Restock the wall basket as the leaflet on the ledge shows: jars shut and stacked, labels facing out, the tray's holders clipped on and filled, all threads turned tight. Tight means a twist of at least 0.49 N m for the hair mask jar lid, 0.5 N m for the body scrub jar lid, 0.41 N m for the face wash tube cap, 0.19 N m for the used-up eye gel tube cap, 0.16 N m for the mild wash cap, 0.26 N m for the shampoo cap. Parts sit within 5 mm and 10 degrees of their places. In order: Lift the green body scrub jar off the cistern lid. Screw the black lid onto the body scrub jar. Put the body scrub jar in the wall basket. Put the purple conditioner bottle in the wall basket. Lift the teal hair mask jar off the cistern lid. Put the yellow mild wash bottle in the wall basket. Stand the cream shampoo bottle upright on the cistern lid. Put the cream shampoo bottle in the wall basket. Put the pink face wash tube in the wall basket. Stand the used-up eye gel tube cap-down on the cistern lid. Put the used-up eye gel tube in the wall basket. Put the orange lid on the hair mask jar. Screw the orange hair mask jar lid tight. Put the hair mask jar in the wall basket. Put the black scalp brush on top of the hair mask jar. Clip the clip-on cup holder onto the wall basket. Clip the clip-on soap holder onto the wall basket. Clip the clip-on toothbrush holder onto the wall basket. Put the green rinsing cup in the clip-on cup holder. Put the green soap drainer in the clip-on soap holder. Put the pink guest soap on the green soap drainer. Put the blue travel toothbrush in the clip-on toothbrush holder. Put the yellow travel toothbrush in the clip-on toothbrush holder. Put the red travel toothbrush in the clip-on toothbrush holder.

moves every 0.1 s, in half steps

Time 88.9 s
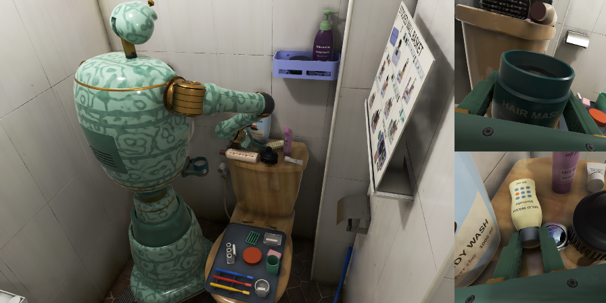C536 R525722564582557510517492402023e521642522 L451743557599500488488500401076e356688539

hold
R500500500
R500490500
R498472499
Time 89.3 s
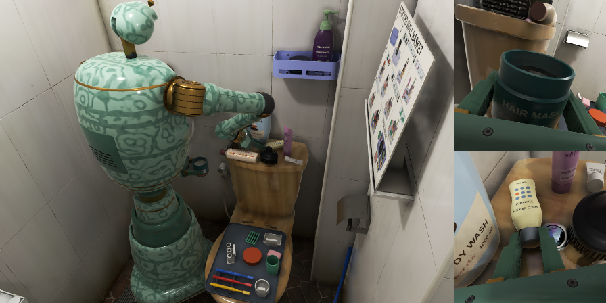C536 R525722563582557509517491402023e521642522 L451743557599500488488500401076e356689539

R487446494502506507500
R469422485503516518500
R455406477503524526500e528436489
R450398471504530530500e527422493
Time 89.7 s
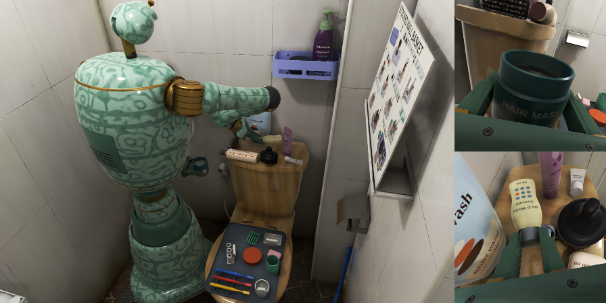C536 R519707561575566503509495401023e526632519 L451743557599500488488500401076e356688539

R454392470504536530500
R461388470504538528500
R473386471507542527500
R487384473509544526500
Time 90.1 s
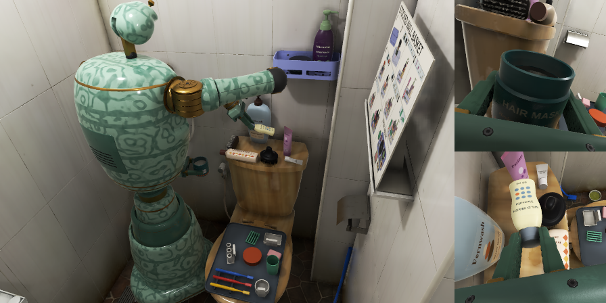C536 R511684554558581489483499401023e531613516 L451743557599500488488500401076e356689539

R503382476512546522500
R517384478516546517500
R531386480519546512500
R544388484523542509500e505446416
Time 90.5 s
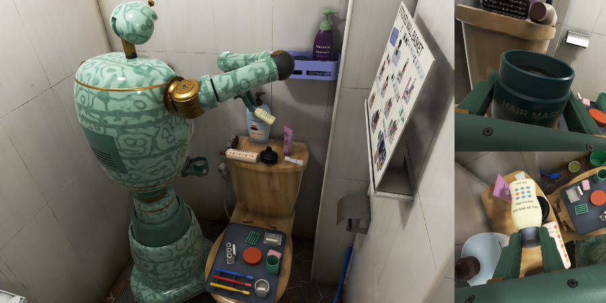C536 R514662550543589483455505411023e534595501 L451743557599500488488500401076e356689539

R554394486523540507500e503462418
R560396486526538505500
R564396487528536504500
R566398488530532503500
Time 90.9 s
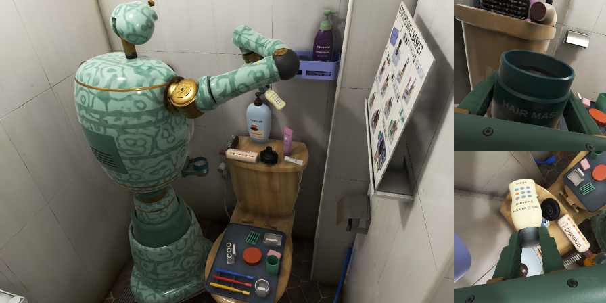C536 R527637547533594491429518432023e534588484 L451743557599500487487500401076e356689539

R566400488534530506500
R566402488536530506500
R566402488535530508500
R567398490537530509500
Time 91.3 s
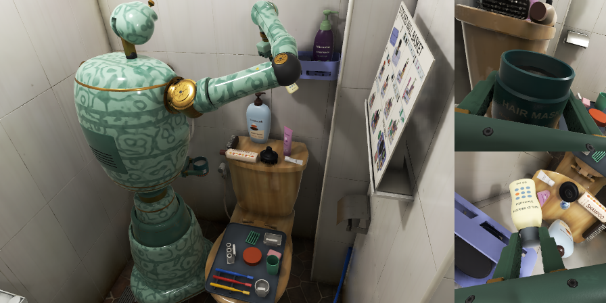C536 R542616545527596508415528456023e532587472 L451743557599500488488500401076e356689539

R567398492540530512500
R568402495541532516500
R574406503544534521500
R580412513547536526500
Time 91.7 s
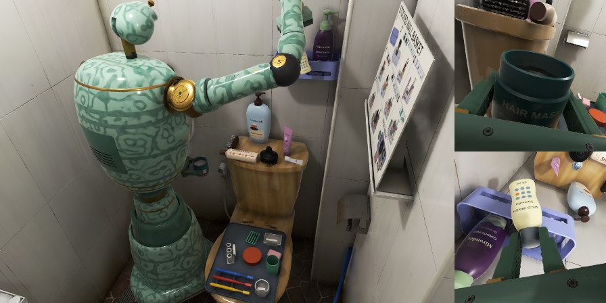C536 R557595544520593531404525486023e531585469 L451743557599500488488500401076e356689539

R584430526546538528500
R585460539540538528500
R571484541531530523500
R549502533519520514500
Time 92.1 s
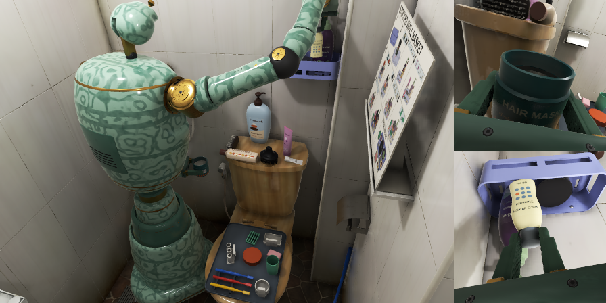C536 R574585551512584553401503516023e532583476 L451743557599500488488500401076e356689538

R526506520511512505500
hold
hold
R498500501
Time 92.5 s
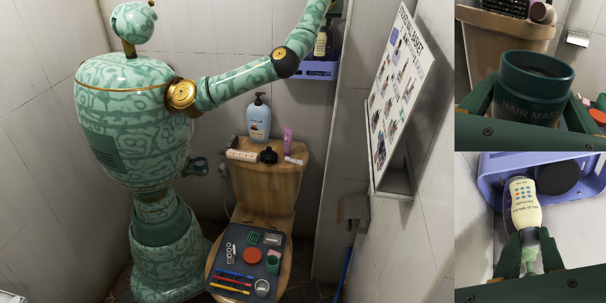C536 R577585553512582556402500521023e532584478 L451743557599500488488500401076e356689539

hold
hold
hold
R495512503498498501500
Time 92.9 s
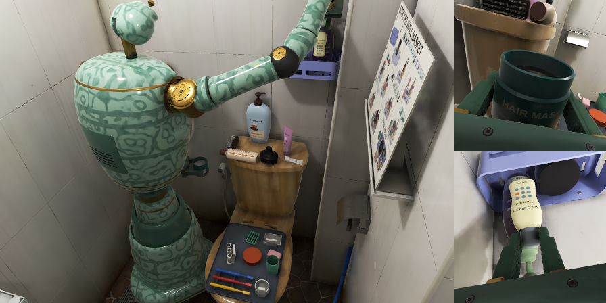C536 R577586553512582556402500521023e532584478 L451743557599500488488500401076e356689539

R490528507497496503500
R492542506
R498552501
R499556498
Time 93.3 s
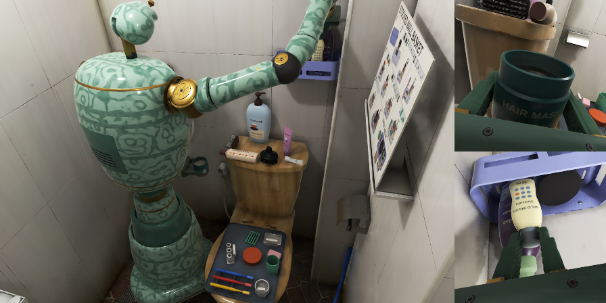C536 R576594554510583555402499520023e533589475 L451743557599500488488500401076e356689539

R499554498
R498544499
R500534500
R500524500
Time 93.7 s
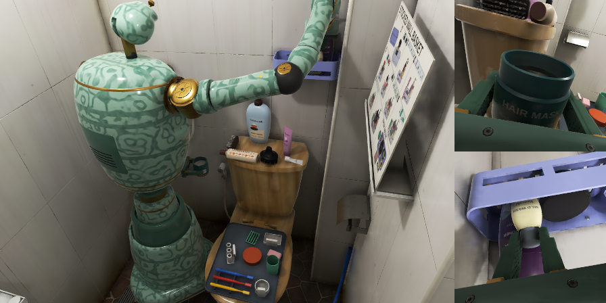C536 R576604554510583555402499519023e534594471 L451743557599500488488500401076e356689539

R498520499498500499500
R498510499
hold
hold
